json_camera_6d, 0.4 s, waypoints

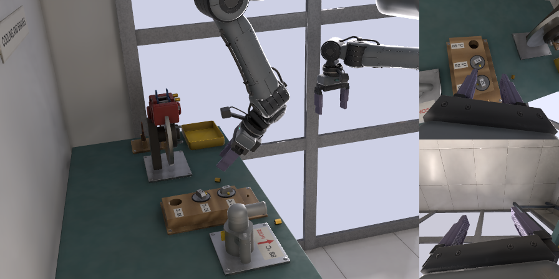R 430 -113 1638, 7 92 40, -92 21 -32, 94. L 41 58 1307, -55 68 48, 16 -48 86, 51. Base. Camera 715, -7 -92 -40
{"right": {"position": [0.430, -0.113, 1.638], "rotation": [0.379, 0.342, -0.860, -0.923, 0.210, -0.323], "gripper": 0.094}, "left": {"position": [0.041, 0.058, 1.307], "rotation": [-0.817, -0.553, -0.161, 0.155, -0.480, 0.863], "gripper": 0.051}, "base": [0.000, 0.000, 0.000]}

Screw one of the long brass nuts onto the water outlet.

{"right": {"position": [0.430, -0.113, 1.639], "rotation": [0.379, 0.342, -0.860, -0.923, 0.210, -0.323], "gripper": 0.094}, "left": {"position": [0.034, 0.071, 1.454], "rotation": [-0.571, -0.806, -0.154, 0.325, -0.395, 0.859], "gripper": 0.046}, "base": [0.000, 0.000, 0.000]}
